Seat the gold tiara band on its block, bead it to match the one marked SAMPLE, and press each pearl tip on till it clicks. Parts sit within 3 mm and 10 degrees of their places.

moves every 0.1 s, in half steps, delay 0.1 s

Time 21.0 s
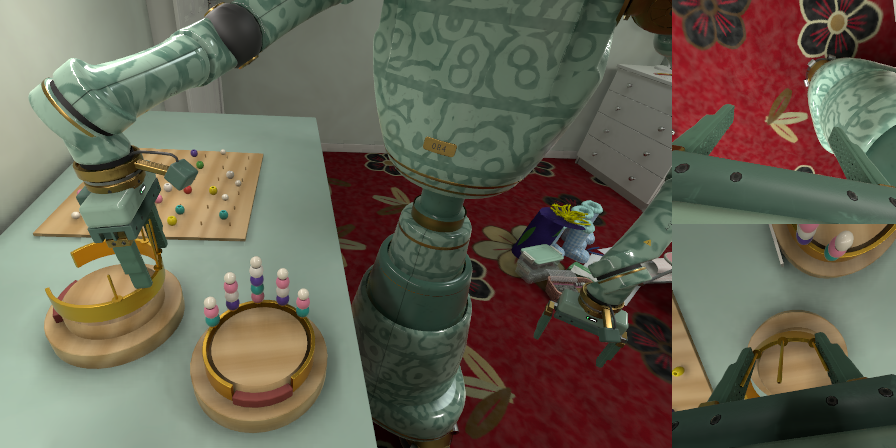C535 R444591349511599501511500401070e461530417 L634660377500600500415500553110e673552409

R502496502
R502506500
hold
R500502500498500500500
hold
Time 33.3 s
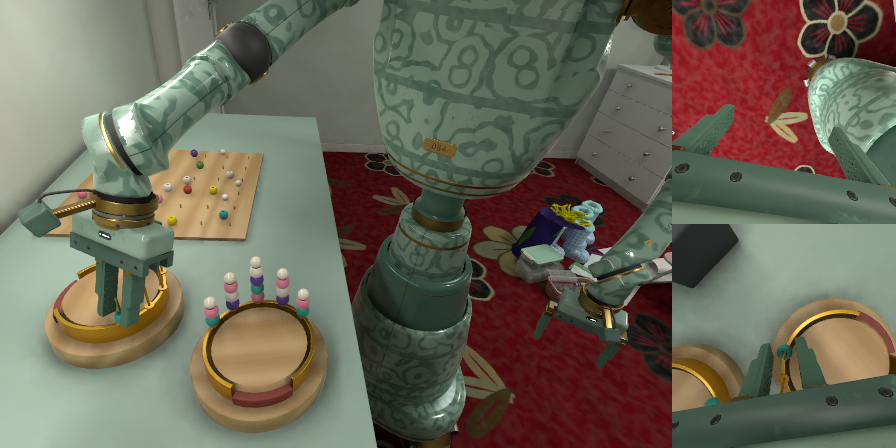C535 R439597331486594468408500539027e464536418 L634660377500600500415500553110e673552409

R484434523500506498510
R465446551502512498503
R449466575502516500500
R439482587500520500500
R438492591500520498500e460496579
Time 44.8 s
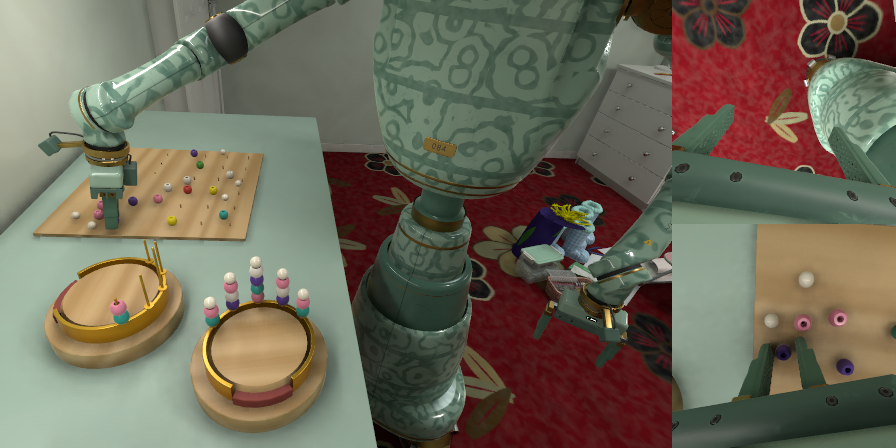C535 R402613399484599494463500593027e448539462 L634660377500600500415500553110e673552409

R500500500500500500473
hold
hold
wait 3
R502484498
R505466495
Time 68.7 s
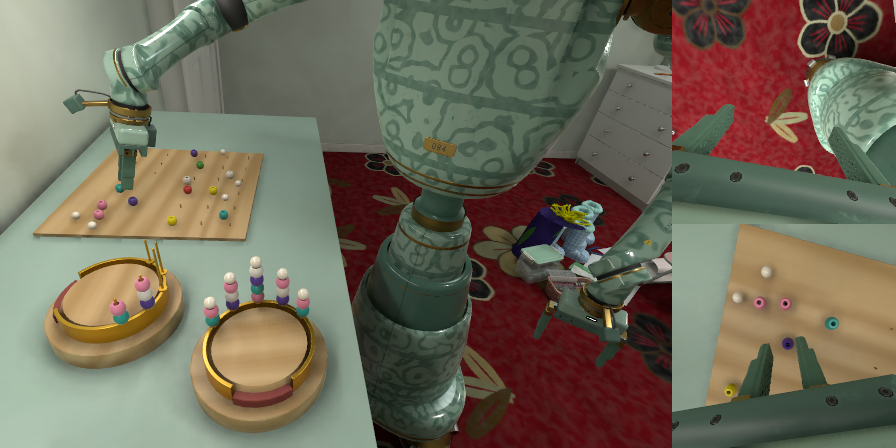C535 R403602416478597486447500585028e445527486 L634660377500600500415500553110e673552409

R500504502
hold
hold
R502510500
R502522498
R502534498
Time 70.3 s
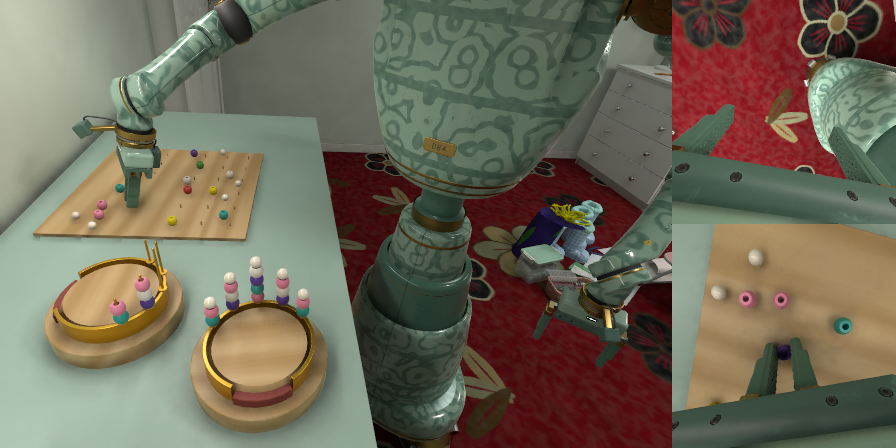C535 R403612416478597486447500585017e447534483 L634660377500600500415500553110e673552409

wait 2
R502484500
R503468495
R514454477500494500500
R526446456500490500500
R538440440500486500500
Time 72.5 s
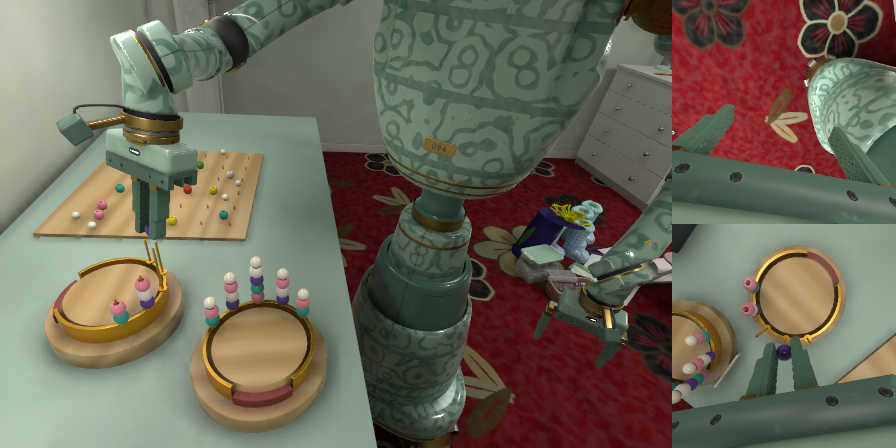C535 R443583355488597478412500547017e452537439 L634660377500600500415500553110e673552409

hold
hold
R498508500
R498516500
R500518500
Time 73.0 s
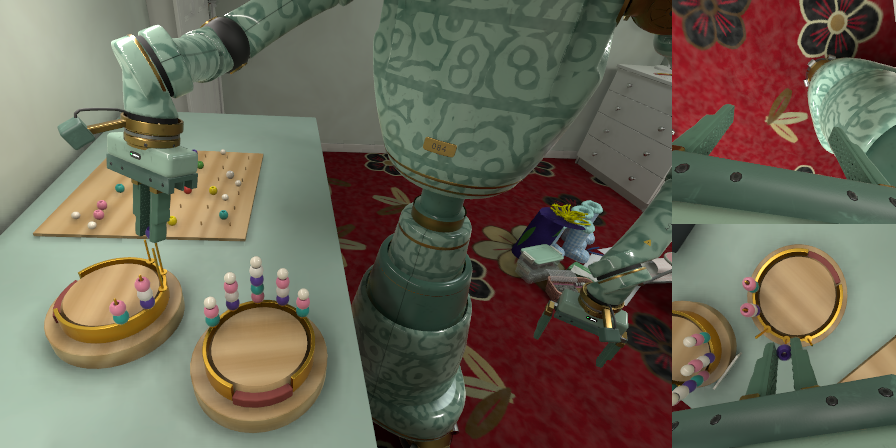C535 R443584355488597478412500548017e452538439 L634660377500600500415500553110e673552409

R500520500
R500530500
R502542502
R502548502
R500544500
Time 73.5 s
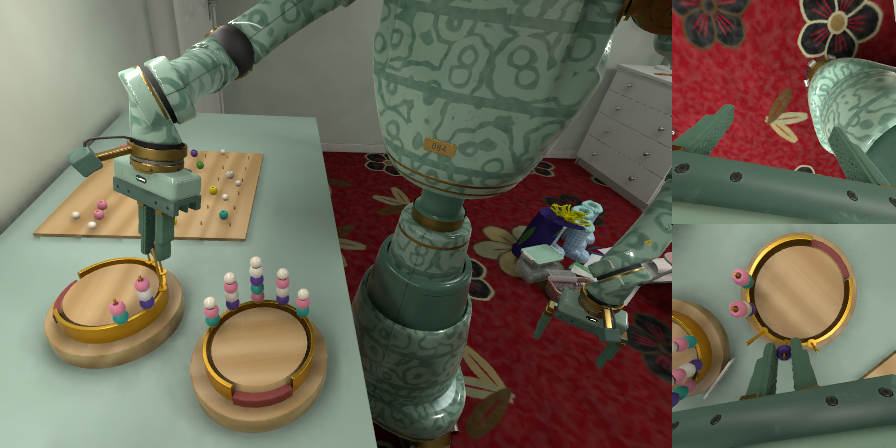C535 R443593355488597478412500548017e454541439 L634660377500600500415500553110e673552409

R500534500
R500520500
R500508502
hold
hold
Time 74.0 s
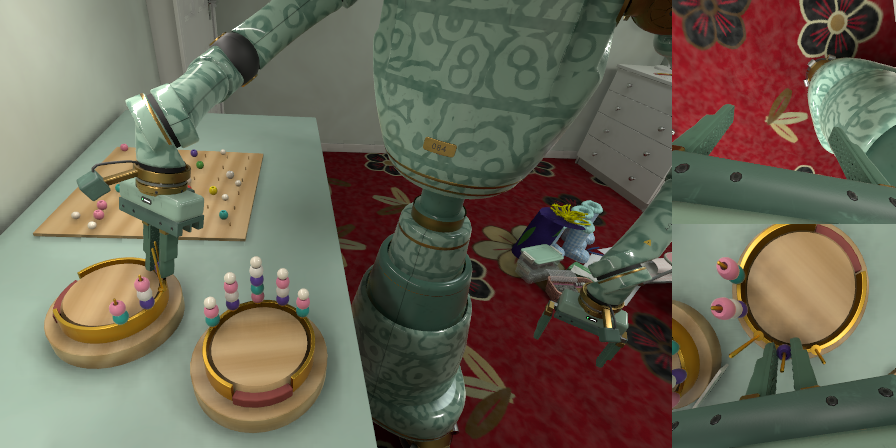C535 R443600354488597477412500548017e456544439 L634660377500600500415500553110e673552409

hold
R500500500500500500510
R500500500500500500508
hold
hold
R500492500
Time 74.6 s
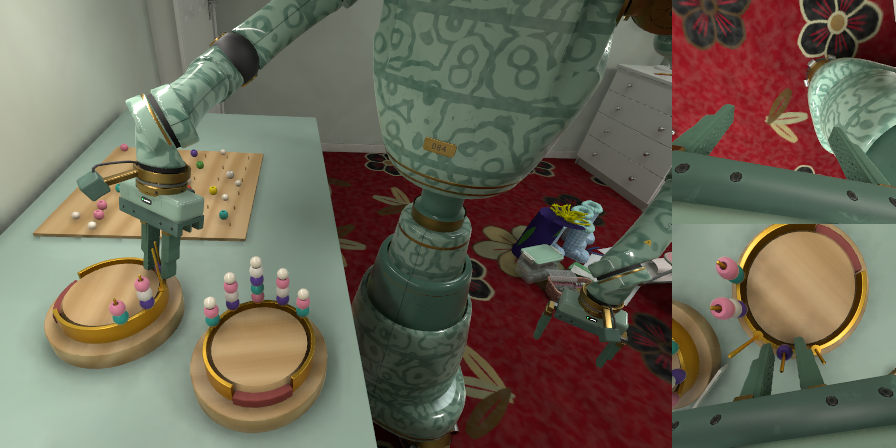C535 R443600354488597478412500548025e456544439 L634660377500600500415500553110e673552409

R500480500
R500460500
R500436500
R490426510500500500503
R472430526
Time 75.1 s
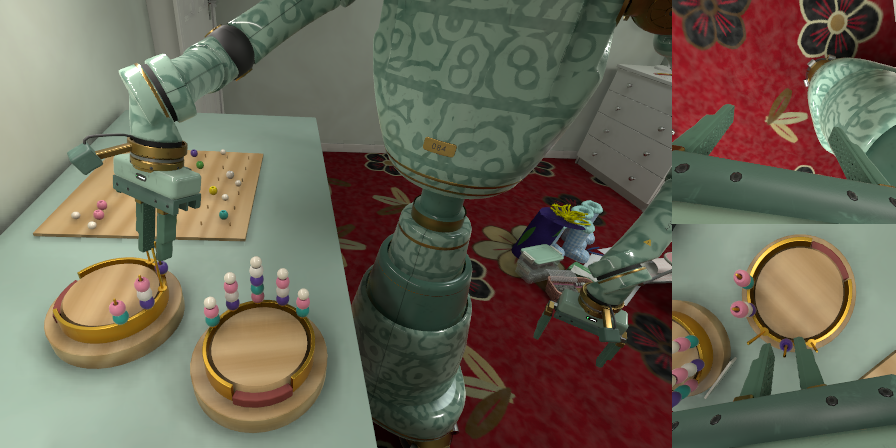C535 R443589355488597477412500548025e454541439 L634660377500600500415500553110e673552409

R455450543
R440474560
R431492568
R428502572
R428510571
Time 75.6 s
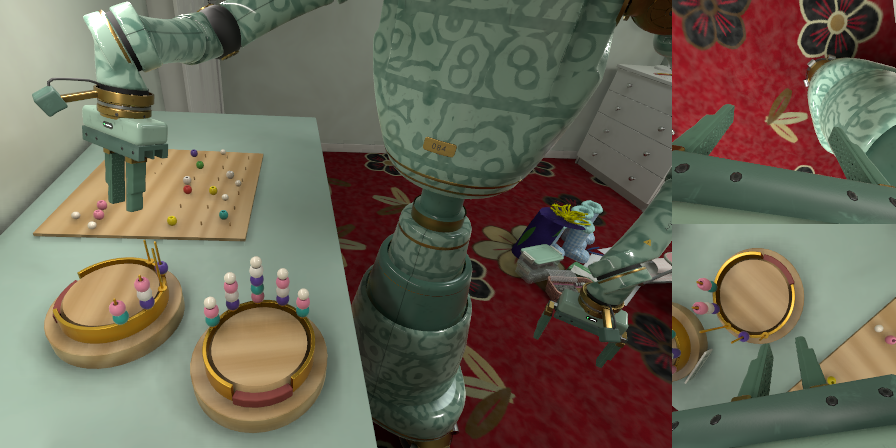C535 R428580369488597477412500548028e446535451 L634660377500600500415500553110e673552409

R430520570
R431530568500500500500
R433536565
R437542565
R438548562
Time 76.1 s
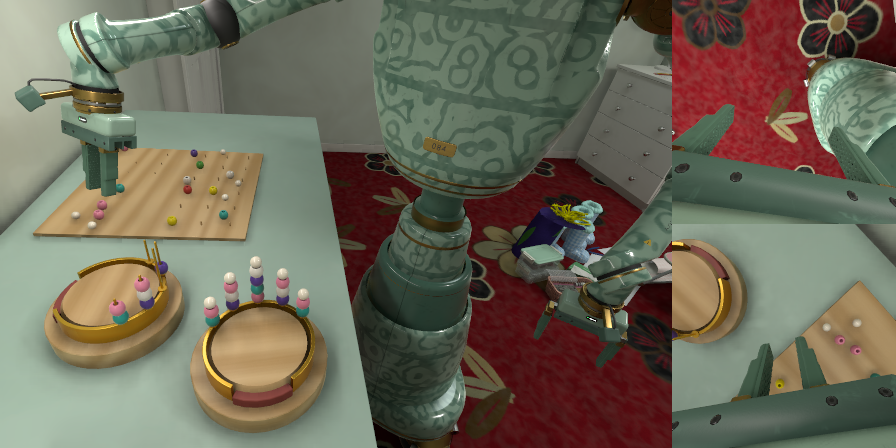C535 R408588388488597477412500547028e444533465 L634660377500600500415500553110e673552409

R440550558
R445548555
R459542542
R478534524
R493520507
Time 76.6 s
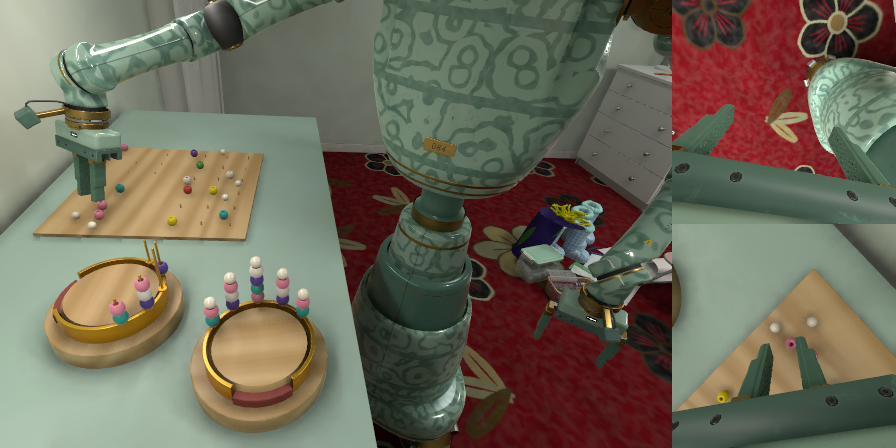C535 R394601401488597477412500547028e445534469 L634660377500600500415500553110e673552409

R498508500
hold
hold
R502498500
hold
R500506502
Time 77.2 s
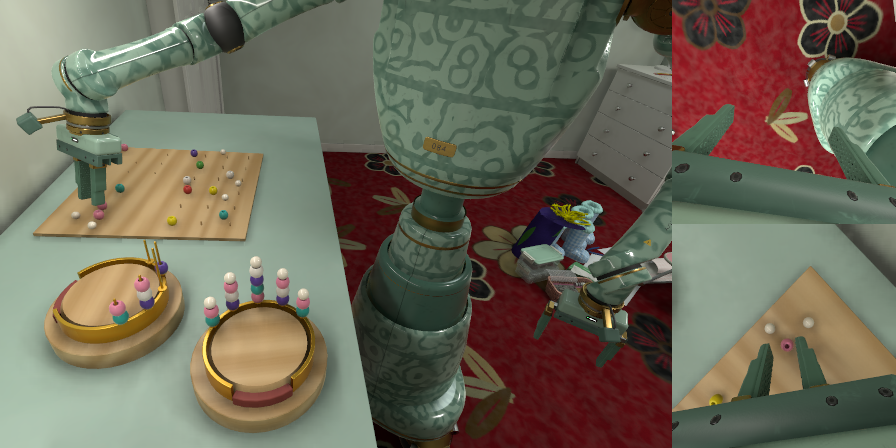C535 R393603402488597477412500547028e445535469 L634660377500600500415500553110e673552409

R500516502
R500528500
R500538502
R500536502
R500522500
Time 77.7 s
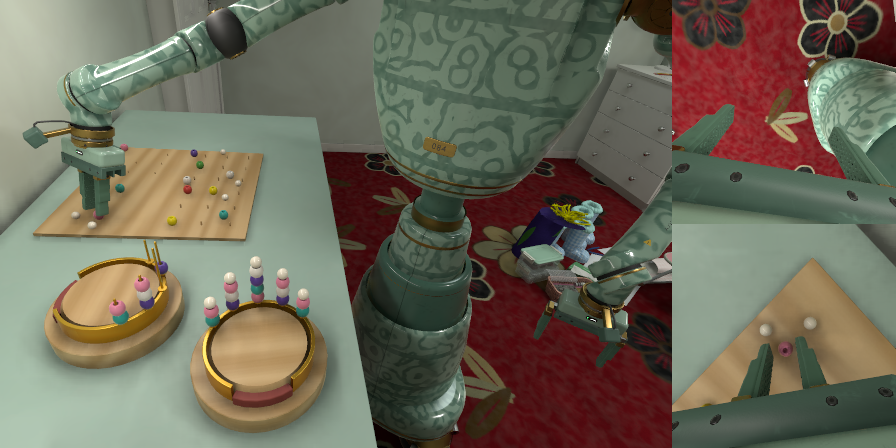C535 R393610402488597477412500547028e447538467 L634660377500600500415500553110e673552409

R500510500
R500504500
hold
hold
R500498500500500500472
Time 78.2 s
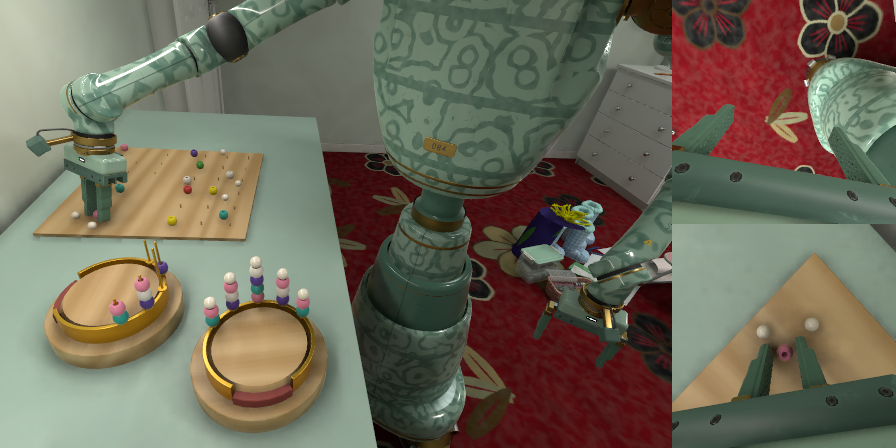C535 R393612402488597477412500548028e448539465 L634660377500600500415500553110e673552409

hold
hold
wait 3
R502486500
R504472497
R514458485500498500500
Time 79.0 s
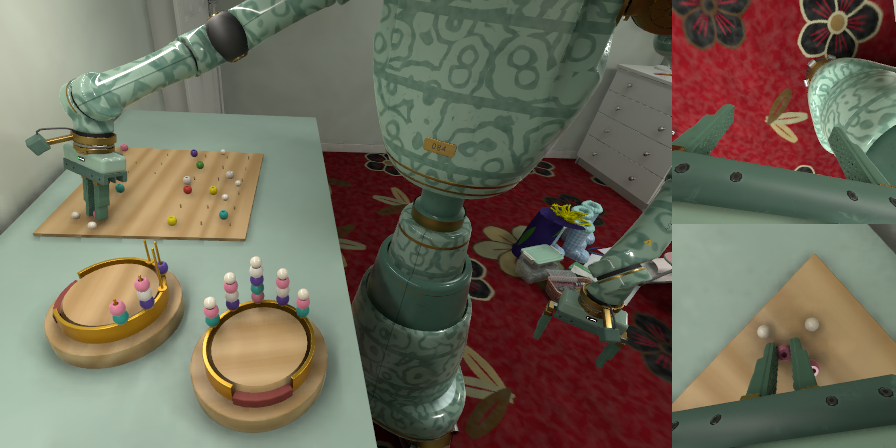C535 R393611402488597477412500547016e447539466 L634660377500600500415500553110e673552409

R527448471500496500500
R543440455500494500500
R551434446500492498500
R554432441500492498500
R554432439500492498500
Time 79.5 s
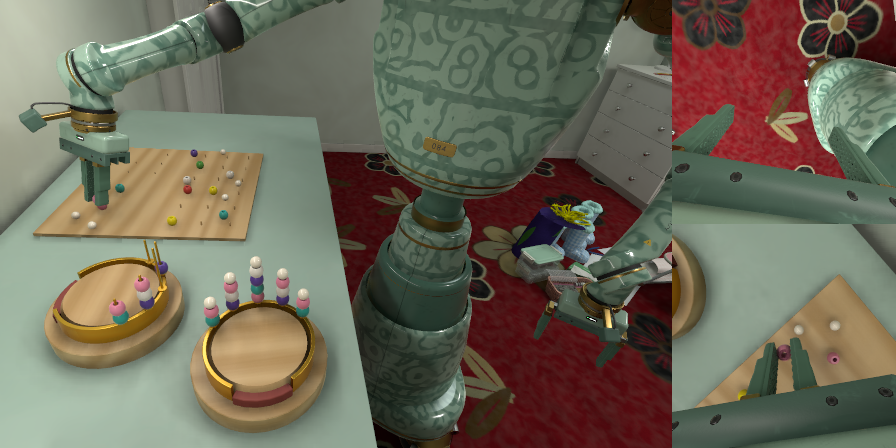C535 R402596393488597477410500544016e445535468 L634660377500600500415500553110e673552409

R554434439500492498500
R556436439500492500500
R559446436500490500500
R561460434500490500500
R566478429500490500500
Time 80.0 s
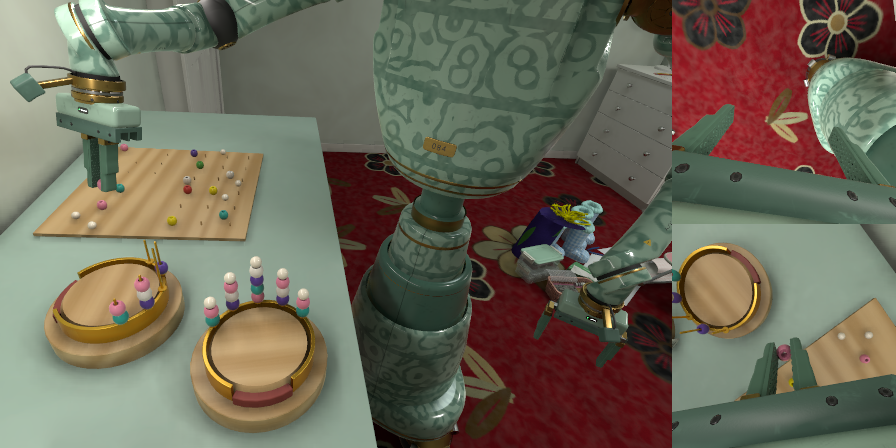C535 R418579376490597476407500536016e444532459 L634660377500600500415500553110e673552409

R570494426500490498500
R570500426500490498500
R568502426500490500500
R566502431500492500500
R558502440498492500500
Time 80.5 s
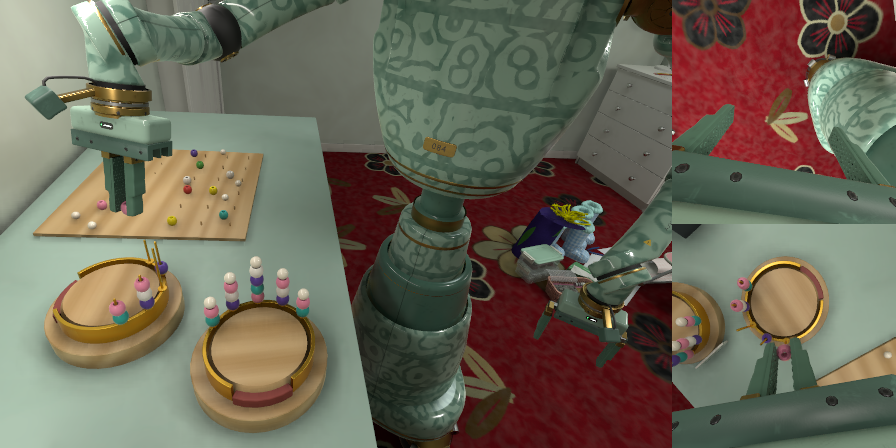C535 R437577356493597475404500527016e449534441 L634660377500600500415500553110e673552409

R537506458498494500500
R522512478500496500500
R509508492
hold
hold
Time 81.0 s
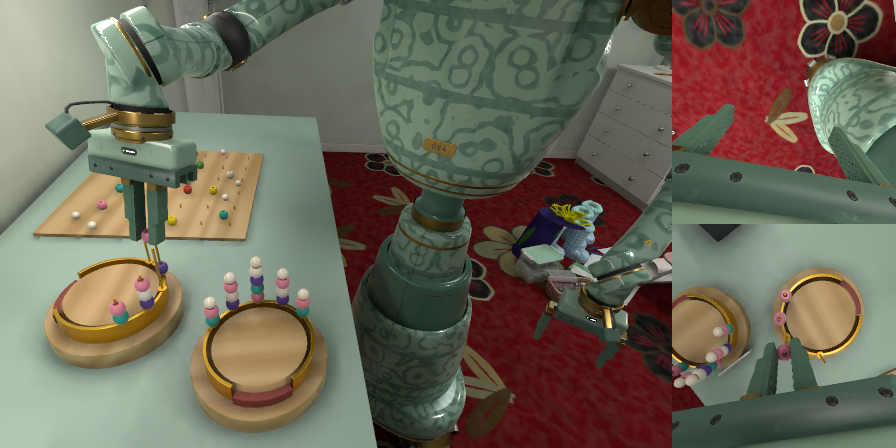C535 R446579346494597475403500523016e453535432 L634660377500600500415500553110e673552409

R500500500
hold
R502506500
R500514500
R500518500
R500518500
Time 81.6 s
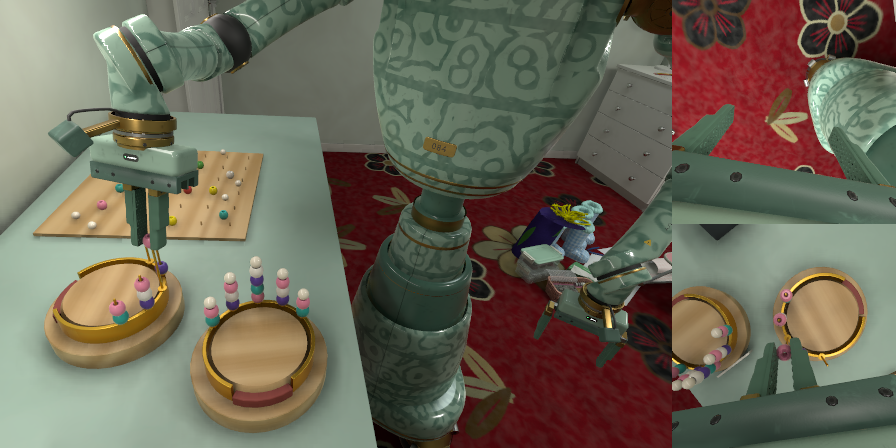C535 R446581346494597475403500523016e454536432 L634660377500600500415500553110e673552409

R500528500
R500538500
R500544500
R500548502
R500546502
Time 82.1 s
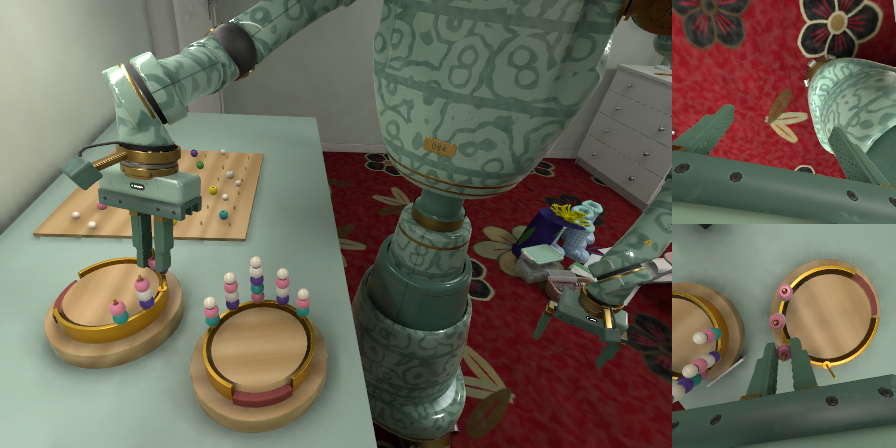C535 R446591346494597475403500523016e456539432 L634660377500600500415500553110e673552409

R500542500
R500532500
R500518500
R500508502
R500502502
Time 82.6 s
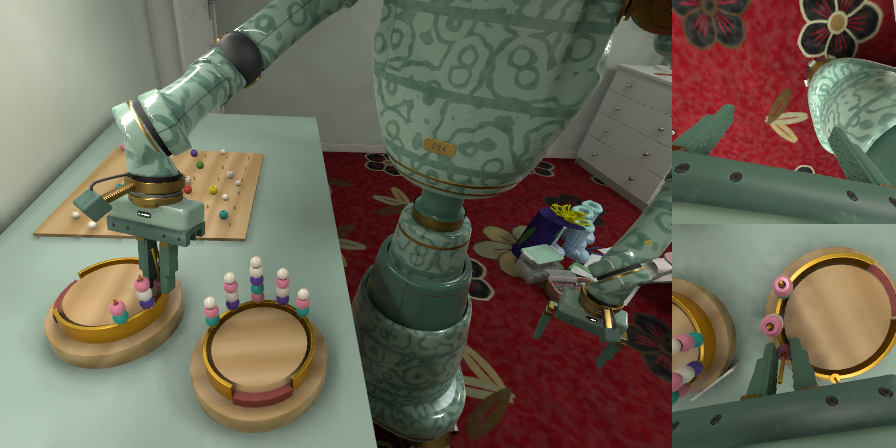C535 R446600346494597475403500523016e459542432 L634660377500600500415500553110e673552409

hold
R500500500
R500500500500500500510
R500500500500500500508
hold
hold
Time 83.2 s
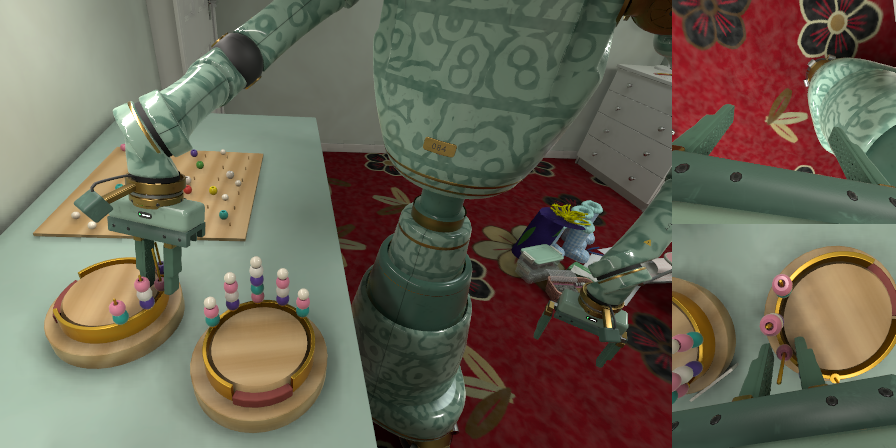C535 R446600346494597475403500523026e459543432 L634660377500600500415500553110e673552409

R500496500
R500482500
R500466500
R500442500
R501424504500502500500
R502430530500508500500
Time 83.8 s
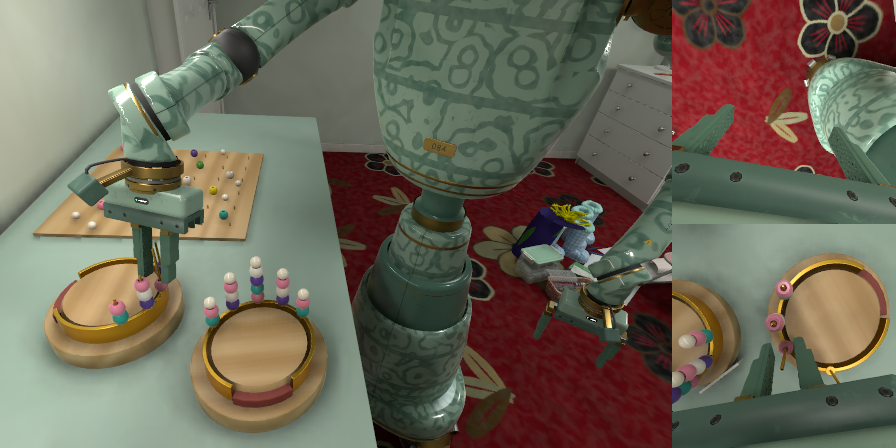C535 R446592346494597475403500523024e457540432 L634660377500600500415500553110e673552409

R505446558500516500503
R506470586502524500500
R507488604502528500500
R508496610502530498500
R511502612502530498500
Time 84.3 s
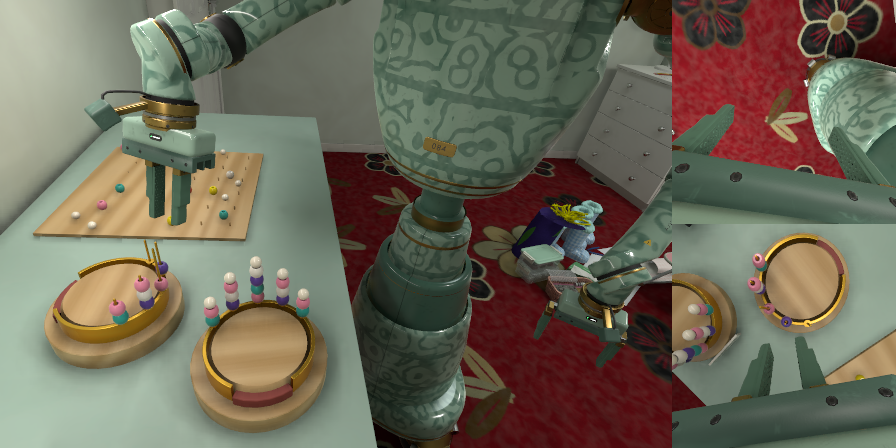C535 R447580364489596476408499539027e448537449 L634660377500600500415500553110e673552409

R510524606502528500500
R509548600502528500500
R508558596502526500500
R507560594502526500500
R509558590500524500500
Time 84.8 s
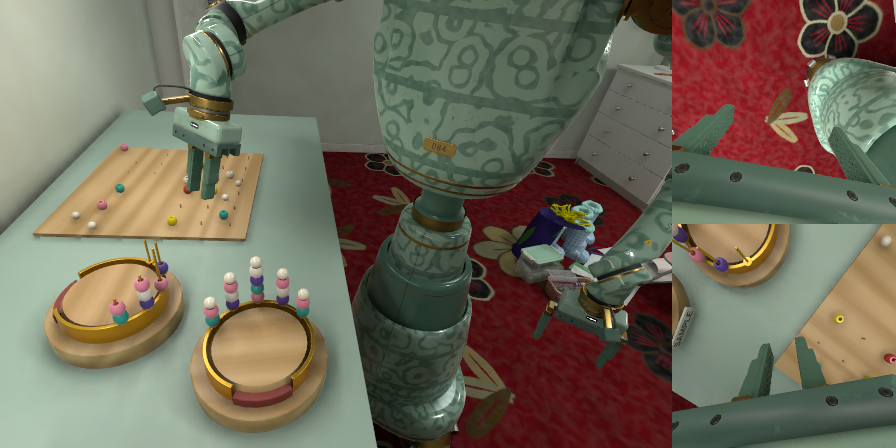C535 R450589392483596480422500562027e445534475 L634660377500600500415500553110e673552409

R507554580500522500500
R504544554500514500500
R503534528500506498500
R502518510
R500506502502500500500
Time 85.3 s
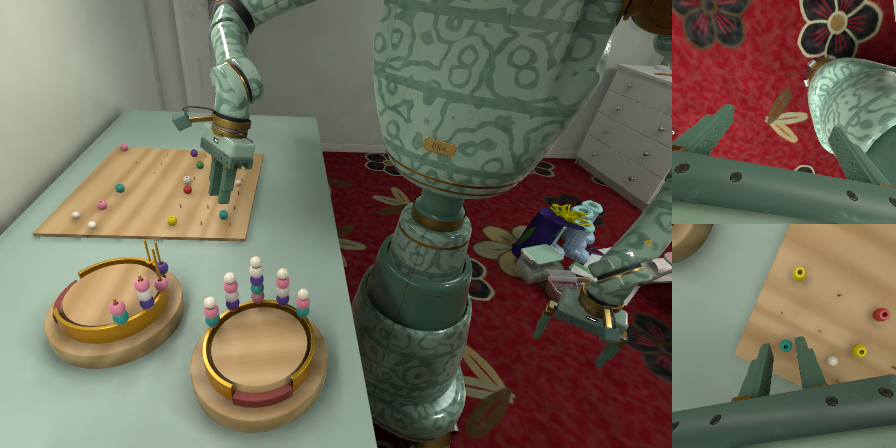C535 R451602410481596482433500574027e447531488 L634660377500600500415500553110e673552409

R500500500
hold
R500500500
R502510500
R504522497
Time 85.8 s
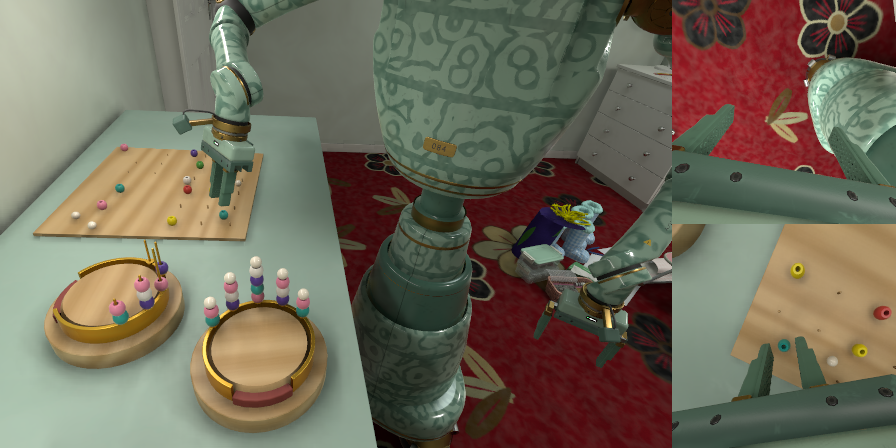C535 R451603410481597483433500574027e447531488 L634660377500600500415500553110e673552409

R502534498
R502538500
R502528500
R500516500
R500508500
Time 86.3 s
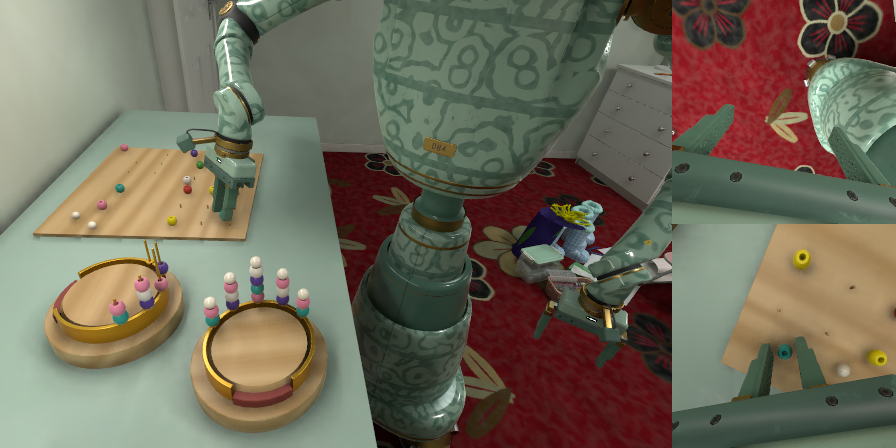C535 R451612409481597483433500574027e449536487 L634660377500600500415500553110e673552409

hold
hold
R500498502500500500473
hold
R500500500
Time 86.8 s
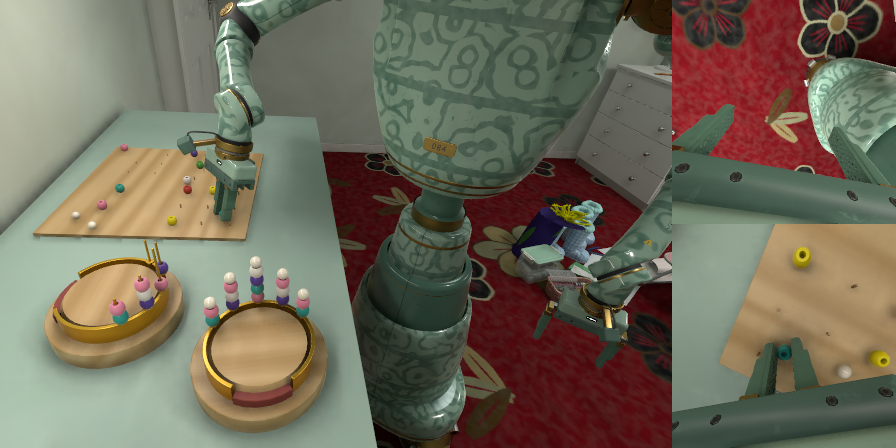C535 R451612410481597483433500574017e450536487 L634660377500600500415500553110e673552409

hold
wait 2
R500486500
R499472496
R498456480500498500500
R497444462500494500500
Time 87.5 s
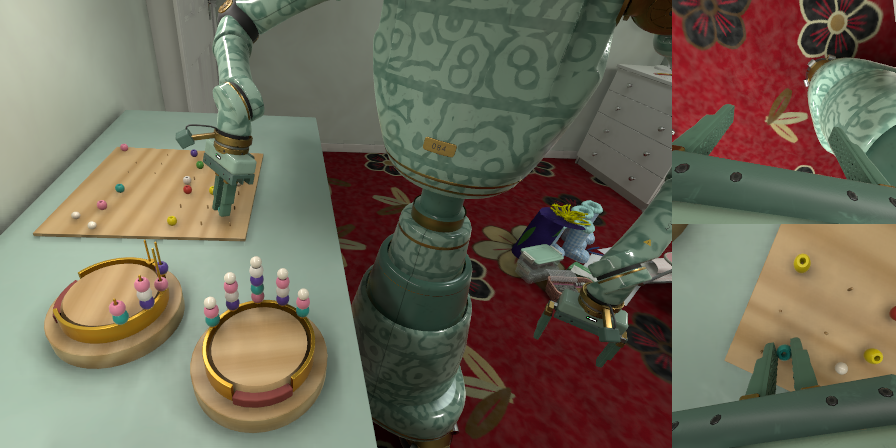C535 R451608409481597483433500574017e449535487 L634660377500600500415500553110e673552409

R496434444500488500500
R493428432500486500500
R493428428500486500500
R495428428500486500500
R494426426500486500500
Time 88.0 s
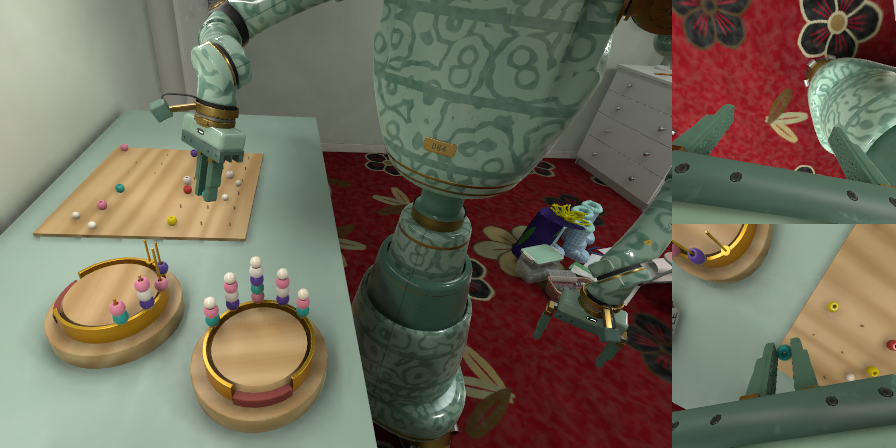C535 R450589392483597481425500566017e446535476 L634660377500600500415500553110e673552409

R492432426500486500500
R492454416500484500500
R491478408500482500500
R491492400498480500500
R491500400498480500500
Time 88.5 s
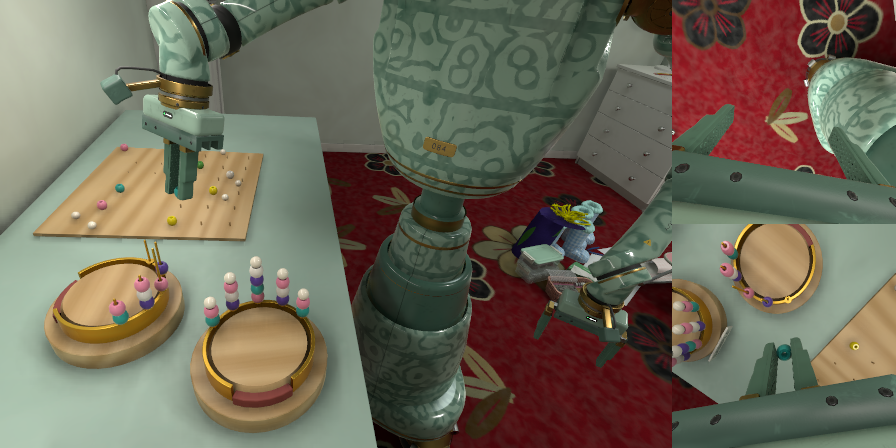C535 R448576368487597479415500553017e446535453 L634660377500600500415500553110e673552409

R491504406498482500500
R493504418498484502500
R496508444496488503500
R496514470
R498512488498498500500
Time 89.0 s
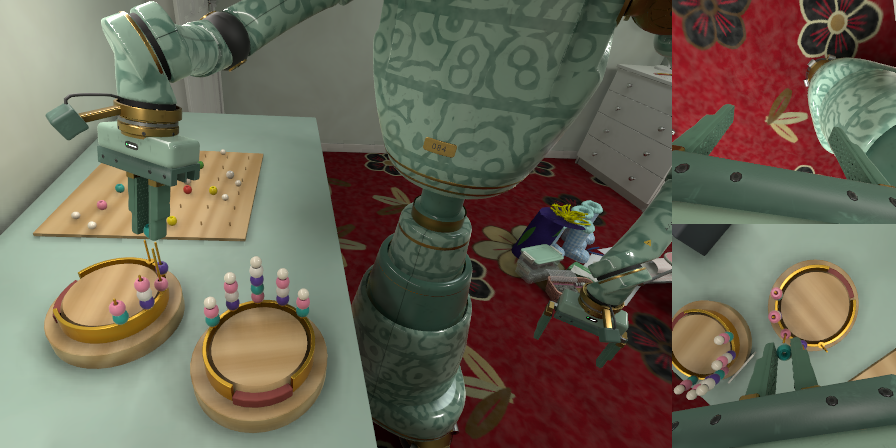C535 R446578347490597477408500540017e453535432 L634660377500600500415500553110e673552409

hold
hold
hold
R498506502
R498514502
R500518502
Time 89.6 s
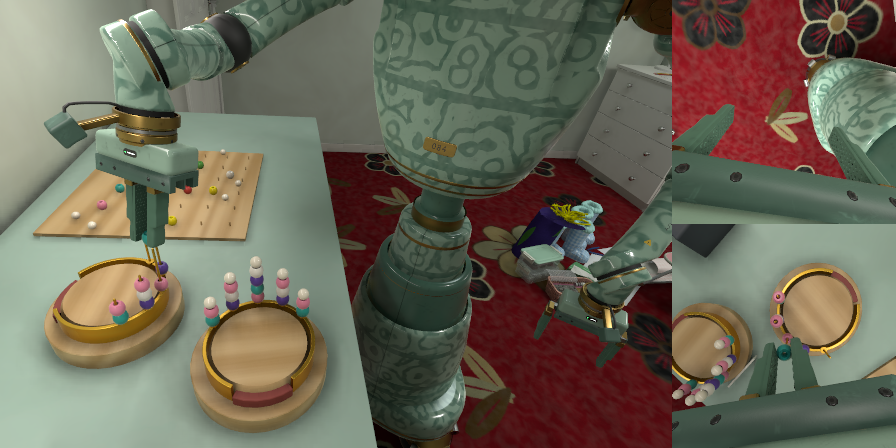C535 R446579346490597476408500540017e454536431 L634660377500600500415500553110e673552409

R500522500
R500532500
R500542500
R500546500
R500546502
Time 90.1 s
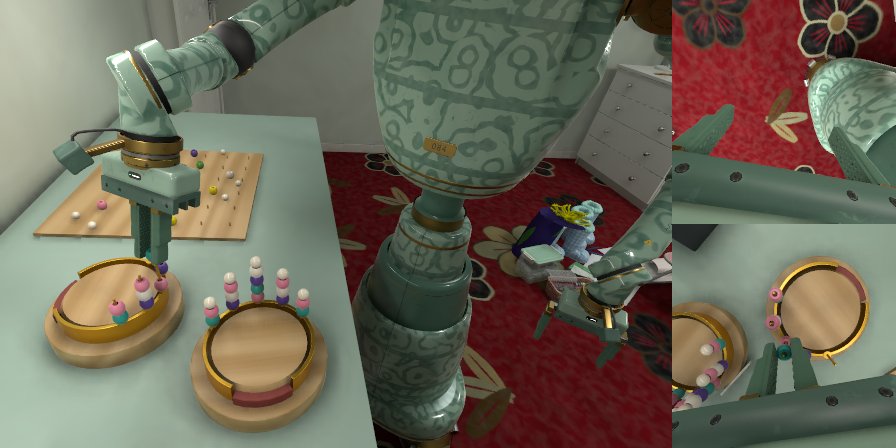C535 R446587346490597476408500540017e456539431 L634660377500600500415500553110e673552409

R500532502
R500520500
R500508500
hold
hold
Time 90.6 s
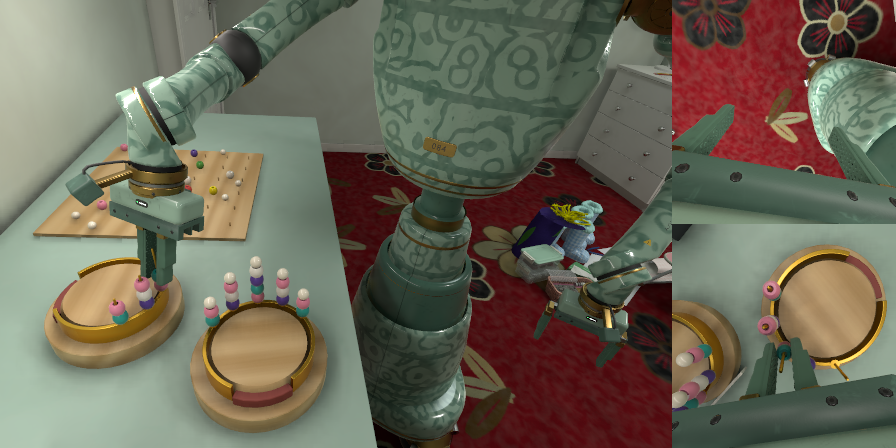C535 R446595346490597476408500540017e458541432 L634660377500600500415500553110e673552409

hold
hold
R500500500500500500510
R500500500500500500507
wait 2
R502490500
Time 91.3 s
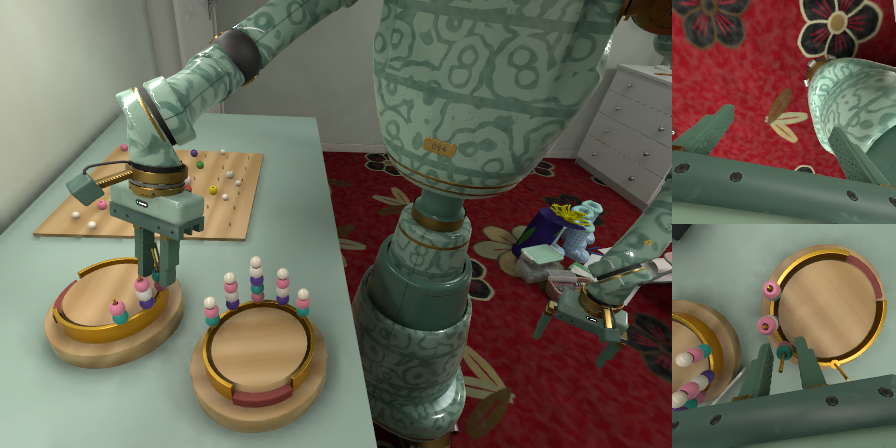C535 R446596346490597476408500540027e458541432 L634660377500600500415500553110e673552409

R502474500
R498454502
R497432507500502500500
R493434530500508500503
R484456568500518500500
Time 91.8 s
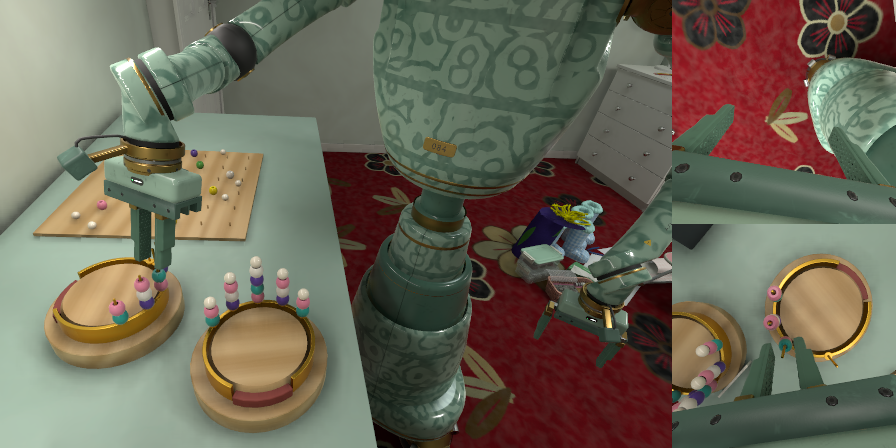C535 R446586347489597476408500540024e455538432 L634660377500600500415500553110e673552409

R478480598502526500500
R474492611502528500500
R474500611502530500500
R476500608502530498500
R476500610502530498500
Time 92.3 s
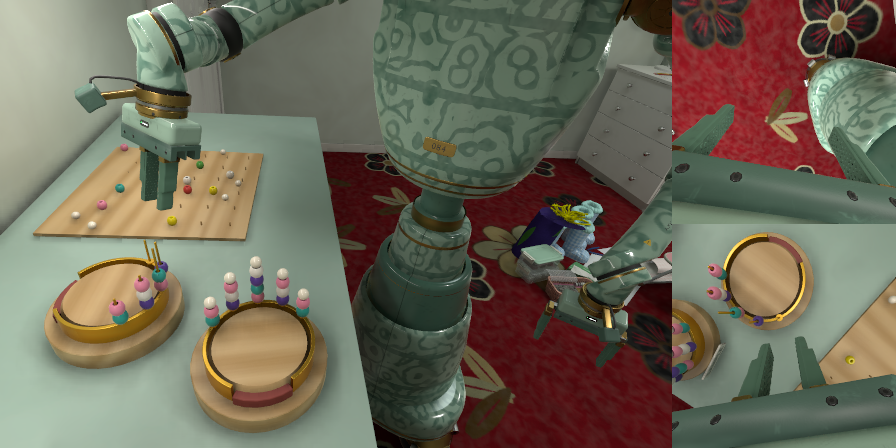C535 R440579371484596479420500560027e446536455 L634660377500600500415500553110e673552409

R476502612502530500500
R476504612500528500500
R476508612500528500500
R476512610502530500500
R474516611502530500500
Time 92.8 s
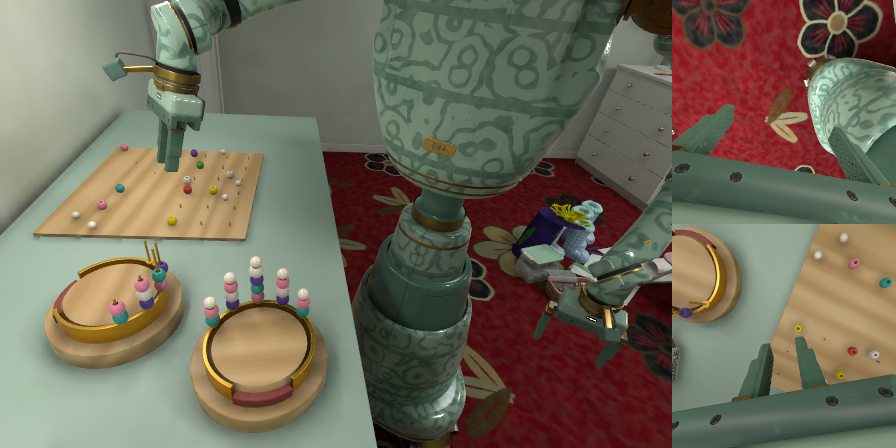C535 R433580402479596483439500580027e443524483 L634660377500600500415500553110e673552409

R476518610502528498500
R478520608500528500500
R477522606500528500500
R475526606500528500500
R475528606500528500500
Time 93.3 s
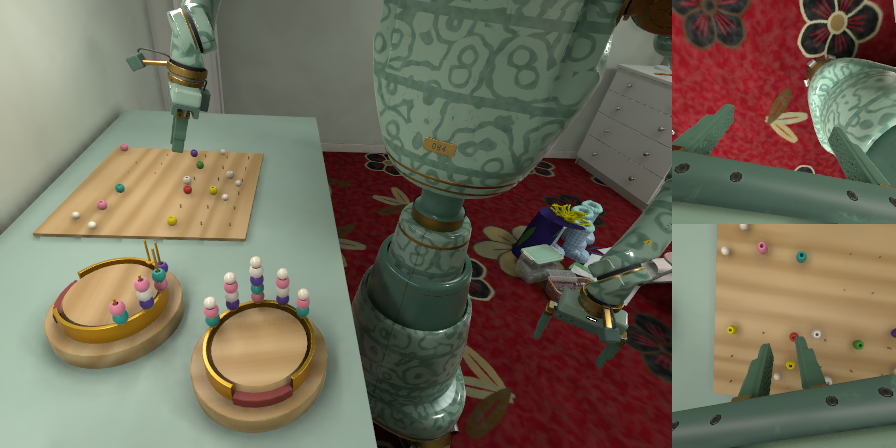C535 R426586432476596490464500593027e445499501 L634660377500600500415500553110e673552409

R477530606502528500500
R479532606502528500500
R479532604500528500500
R478532602500526500500
R480530599500524500500
